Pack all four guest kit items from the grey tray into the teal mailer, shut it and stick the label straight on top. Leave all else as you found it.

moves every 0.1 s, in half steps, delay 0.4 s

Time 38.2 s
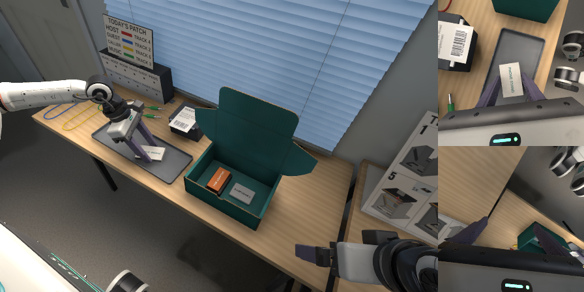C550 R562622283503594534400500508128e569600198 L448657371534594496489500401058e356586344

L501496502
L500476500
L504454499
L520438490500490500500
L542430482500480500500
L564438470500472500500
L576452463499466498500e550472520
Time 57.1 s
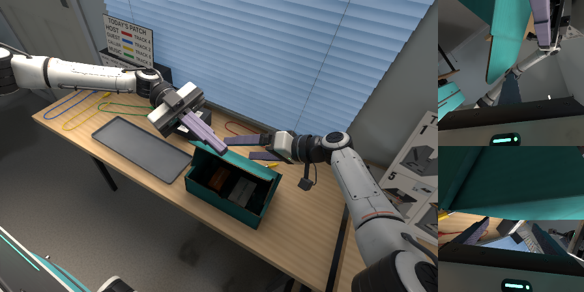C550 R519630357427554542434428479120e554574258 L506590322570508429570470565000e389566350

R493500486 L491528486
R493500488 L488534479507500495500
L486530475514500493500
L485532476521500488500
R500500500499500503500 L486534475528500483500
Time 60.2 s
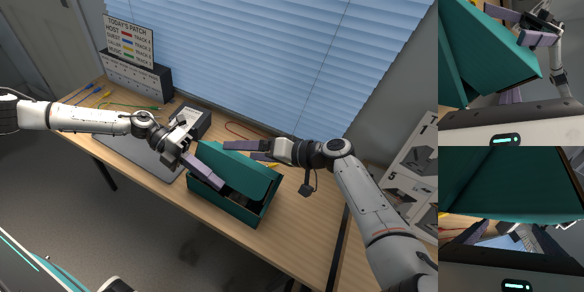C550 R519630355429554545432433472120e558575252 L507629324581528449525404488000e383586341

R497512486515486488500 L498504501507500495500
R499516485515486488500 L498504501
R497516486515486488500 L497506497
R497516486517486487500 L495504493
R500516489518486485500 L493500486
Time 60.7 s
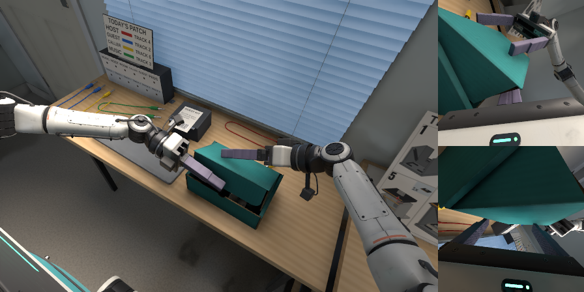C550 R518631352428554545430441459120e558576249 L507630325584528453517405475000e381588340

R503518490518484485500 L487494481
R503518490520484484500e501504497 L472490483
R504516492522484485500e502502493 L456490484500498500500
R505516490524482485500 L452490498497492499500
R504516488523482483500 L452494516494482500500
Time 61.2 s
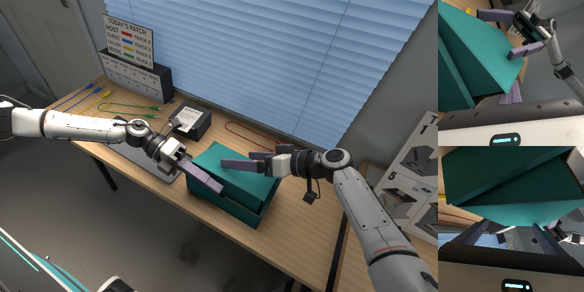C550 R518633349428554544431457442120e559578247 L506632323584527453516405472000e380589339

R505514490520484484500 L444496534489470500500
R504512492515488488500 L430494547487462499500
R501508497511494494500 L427498563489458498500
R501502497 L432502576488454496500
R502490499501498497500 L440508584487452494500
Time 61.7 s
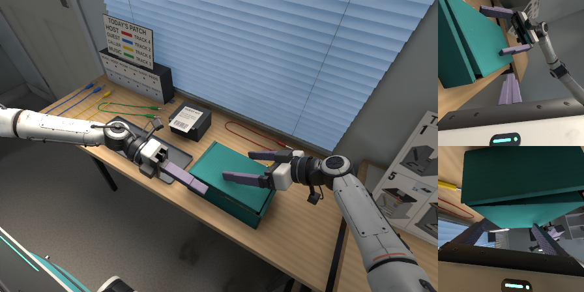C550 R518636347428554544438479425120e559580245 L495629322587527460518405475000e366587336

R501476502 L447514592489452493522
R499460503 L451516597492452495500
R501450502500500496460 L453520598493452494500
R503438507498494484460 L456520600493452492500
R505434513496488472460e514432527 L459522601493452492500
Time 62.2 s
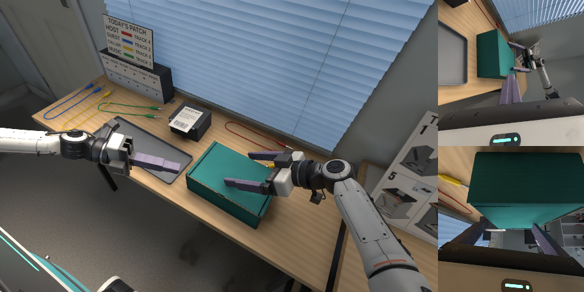C550 R519637346429554544442489419120e559580244 L476629340597522495522402495000e344587322

R506442515498488471500 L466524598495456491500
R504460511498492477460 L480524591495462491500
R502480506498496488460 L502516568496474495500
R501494502500498496460 L516508543499486498500
R500500500500500500460 L515504518
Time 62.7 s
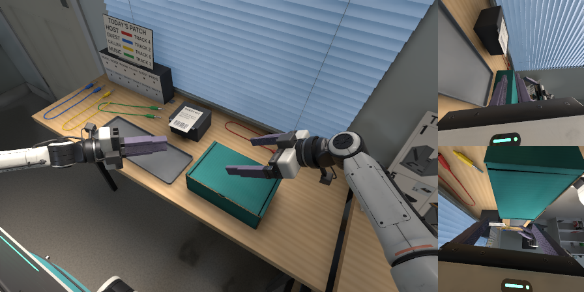C550 R519622347434563540445495417119e563570246 L463635367591517537514402511022e342598304

R499500498500500500460
R500500500500500500460 L502500499
R500500500500500500460
hold
hold
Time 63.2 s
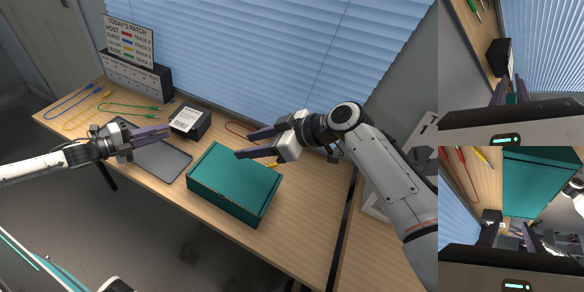C550 R520617349440571537447500415050e563564249 L462639383583515554508401515022e351608300

hold
hold
L515502512500500500496
L529506521
L532506524
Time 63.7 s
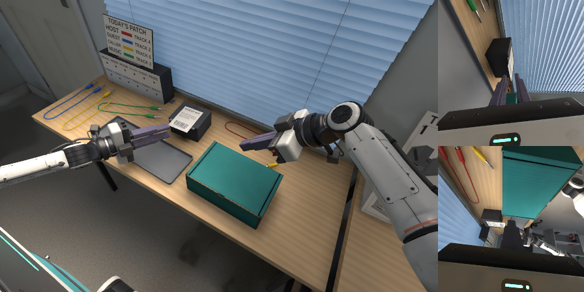C550 R520617349440571537448500415000e563564249 L462639383583515555508401515022e351608300

L531506520
R500500500 L518504513500498500497
hold
hold
L500498500500500500496
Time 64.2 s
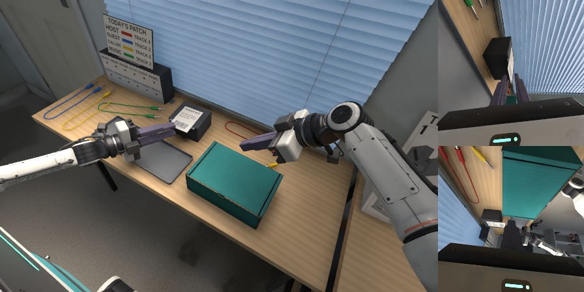C550 R520617349440571537448500415000e563564249 L467640386583515554507401515018e356610303

L500500500
L500500500500500500497
hold
L500500500500500500497
hold
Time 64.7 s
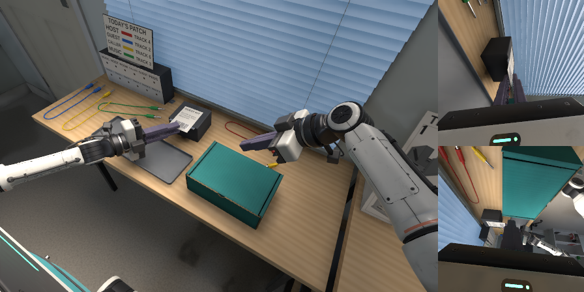C550 R520617349440571537448500415000e563564249 L470640388582515555507401515011e359610304

hold
hold
hold
Le501502497
hold
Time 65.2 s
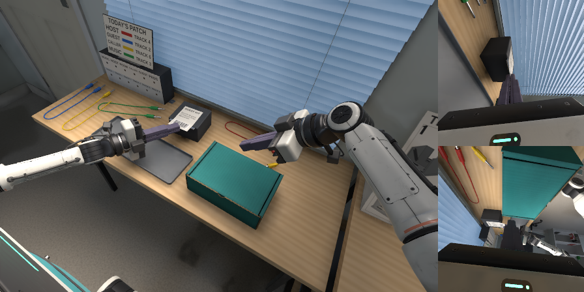C550 R520617349440571537448500415000e563564249 L470640388582514555507401515000e359610304

L500490500
L500470500
L499446498
L501432497
L510432488500502500500
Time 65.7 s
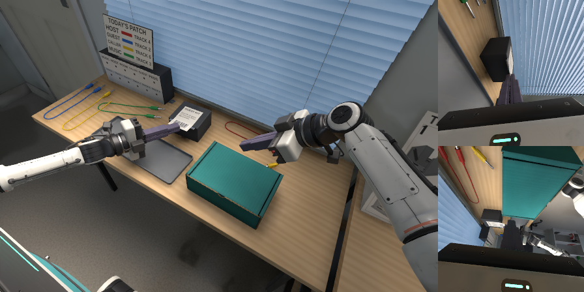C550 R520617349440571537448500415000e563564249 L470640388582514555507401514000e359611304

L521440471e481472524
L534460449502504499500e496494506
L549482431505504496500e517522483
L558498421505504496500e531538467
L559500418503504497500e537542461
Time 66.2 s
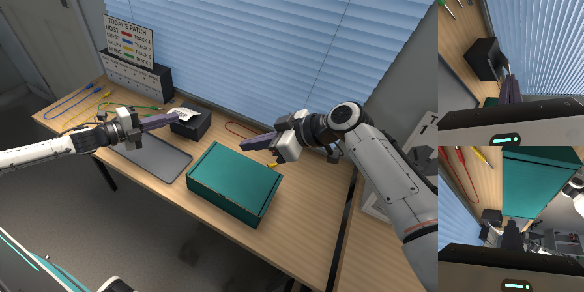C550 R520617349440571537448500415000e563564249 L471626387582515555507401515000e353604310

L559502418504504499500
L559502418506506498500
L559502418
L559500416503504497500
L557502419503504497500
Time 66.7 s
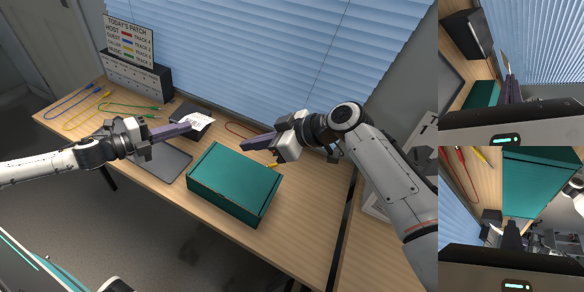C550 R520617349440571537448500415000e563564249 L484621368584512553506401512000e357609305

L557504419504504499500
L553504425504504499500
L545506436504504499500
L531516457
L516528479e515504471
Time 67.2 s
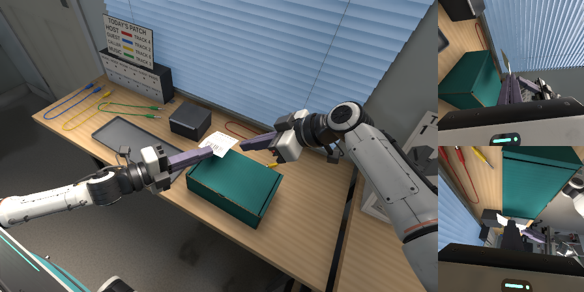C550 R520617349440571537448500415000e563564249 L500621345586508550504400508000e370619291

L504526494500502500500e505502490
L499514498e499500498
Le499500503
hold
hold
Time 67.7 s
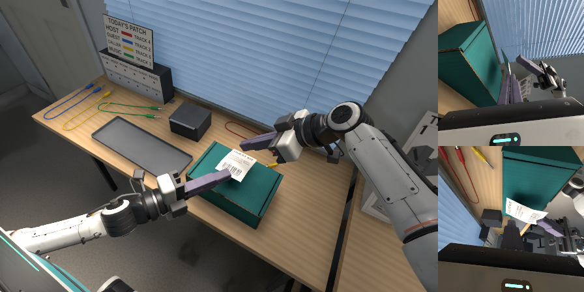C550 R520617349440571537448500415000e563564249 L511625331587506548504400506000e379623278

Le498498511
Le495496525
Le491496540
Le491494546
R498514501 L500510500e495496527
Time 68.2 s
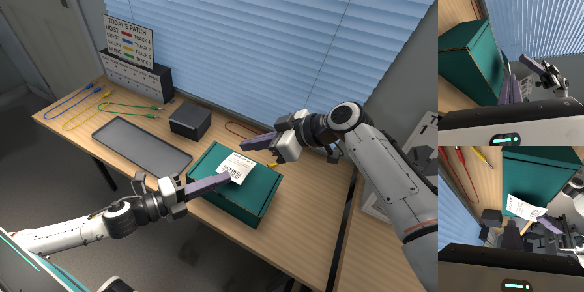C550 R520617349440571537448500415000e563564249 L511627331588506547504400506000e379623278

R498536501 L499522498e501500491
R498556501 L498530494e503504469
R498566501 L495532493e503504473
R496560500 L497524497e500502487
R498546501 L499512498e501500497
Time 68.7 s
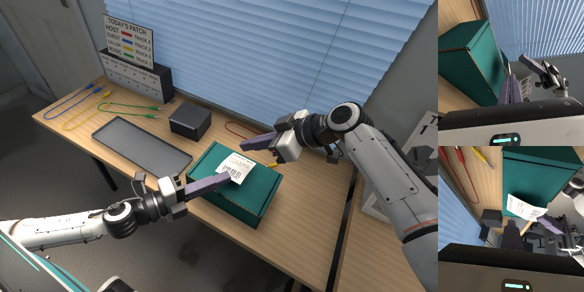C550 R520618349440571537448500415000e563565249 L510627331588506548504400506000e377622286

R501534502
R500528500 L500500500500500500508
R500520500
hold
hold
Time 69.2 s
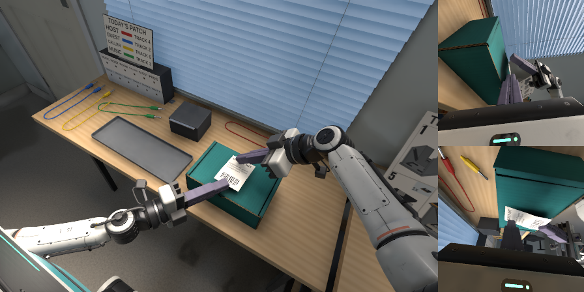C550 R519633349440571537448500415000e560572250 L510634330588506547504400506000e378623281

hold
R499514498
hold
hold
hold
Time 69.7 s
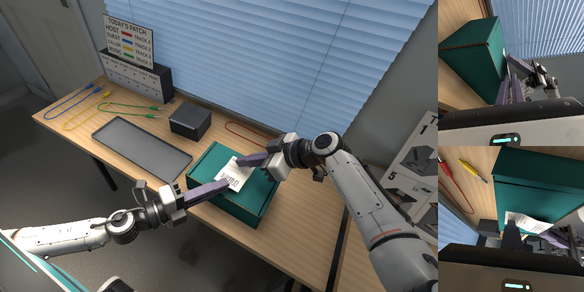C550 R519635349439570538448500415000e559573250 L510633330588506547503400506007e378623281

hold
L501500502
L501500504
hold
hold
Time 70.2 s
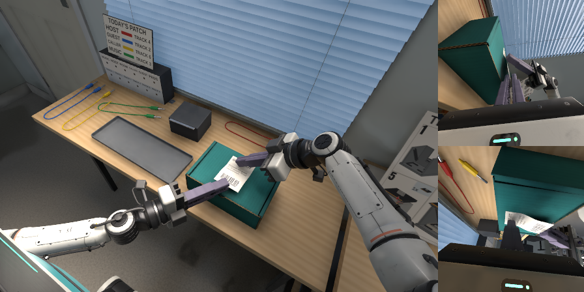C550 R519635349439570538448500415000e559573250 L510633330588506547503400506007e378623281

L500500500
L495500491
L489500483
L486500480e484498491
R499512498 L486498484e483496500
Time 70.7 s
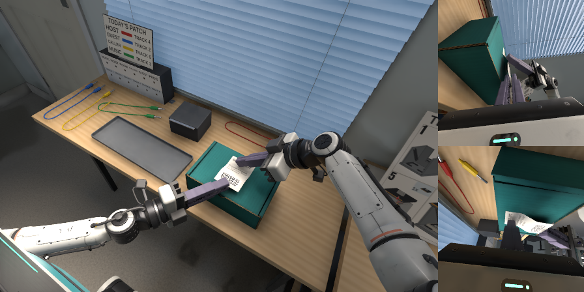C550 R519635349439570538448501415000e559573250 L510633330588506547503400506007e378623281

R499500498 L475492501e472492510
R495486493 L459482522500500500533
R480482469 L437470538
R467492446e528490449 L421460544
R476516458e516500464 L417458546
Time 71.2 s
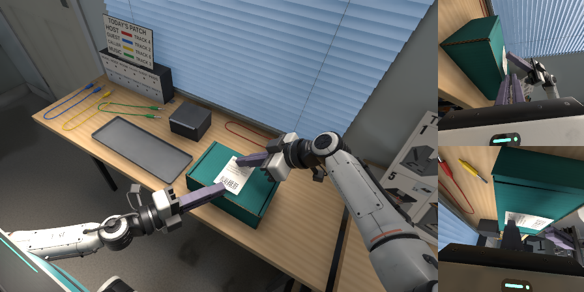C550 R519635349439570538448500415000e559573250 L507633326588506547504400506007e374622280

R491528486e499512492 L421460546
R499522498e495510504 L439468538
L458478524
L478490515
R501510497
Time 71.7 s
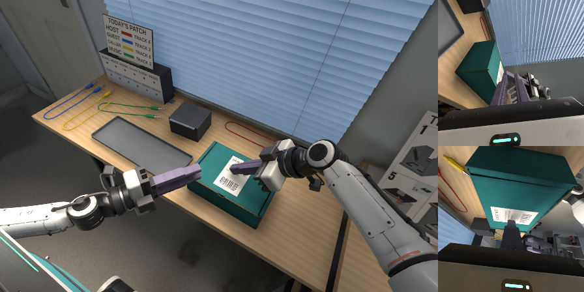C550 R515634341440571537447501415000e563572243 L491626334588506547504400506019e356614289

R501498497
R497484493
R480482469
R468492448
R476514460
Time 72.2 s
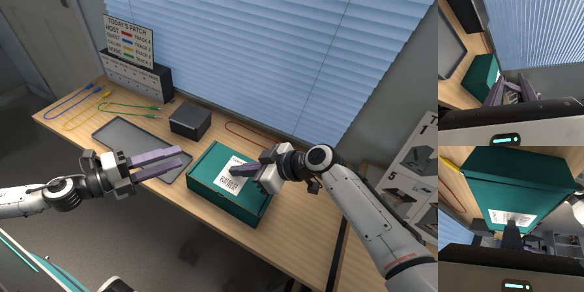C550 R514636341440570538447501415000e563573243 L479619341588506547504400506040e347608292

R493528486
R497524499
R500512500
hold
R500510500
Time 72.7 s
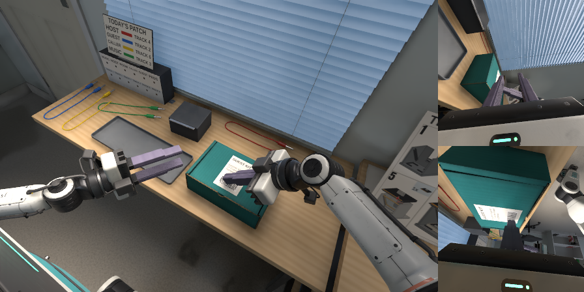C550 R509635333440571537447501415000e566571236 L479619341588506547503400505040e347608292

R500498500
R500480500e505484502 L500500500
R500458500e509474501
R506444498500500500540e511472494
R525434486e515468477
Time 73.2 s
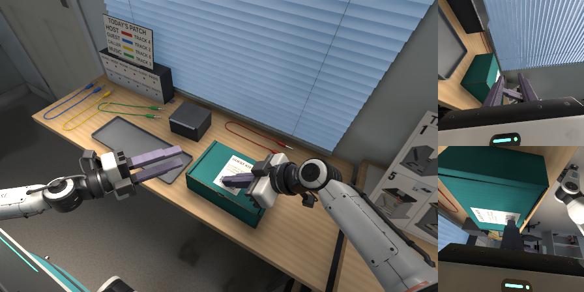C550 R509636333440570537447500415000e566572236 L479619341588506547503400505040e347608292

R545430473
R564440459
R571454456
R561468462
R543478473
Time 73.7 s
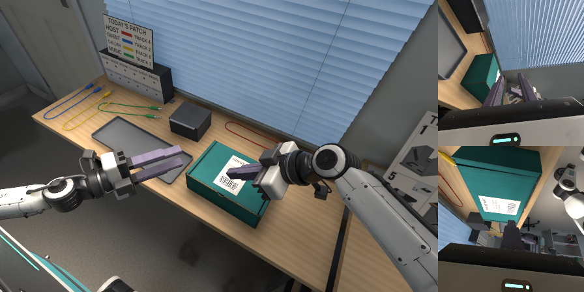C550 R513623331440571537447500415000e568566234 L479619341588506547503400506040e347608292

R520490486
R507498497
R500500500
hold
R498500501
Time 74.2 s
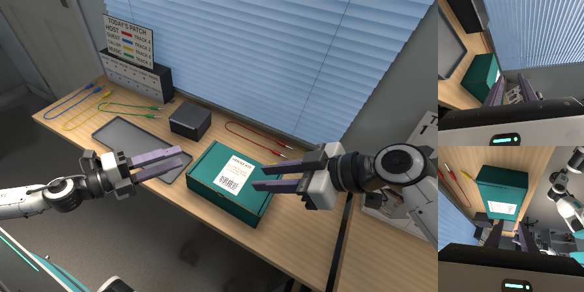C550 R528612321440571537447500415040e572561221 L479619341588506547503400505040e347608292

hold
hold
hold
hold
hold
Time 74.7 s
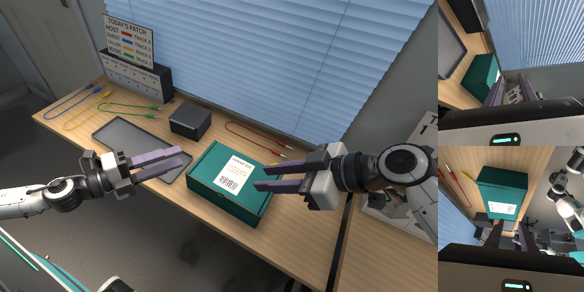C550 R528612321440571537448500415040e572561221 L479619341588506547503400506040e347608292

hold
hold
hold
hold
hold
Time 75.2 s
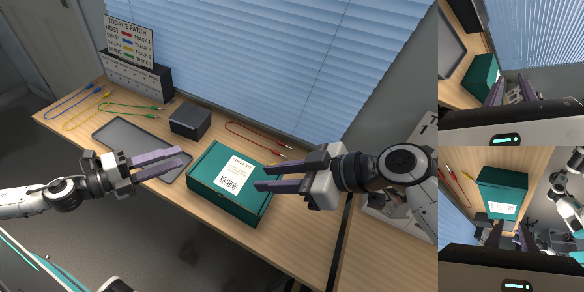C550 R528612321440571537448500415040e572561221 L479619341588506547503400506040e347608292

done
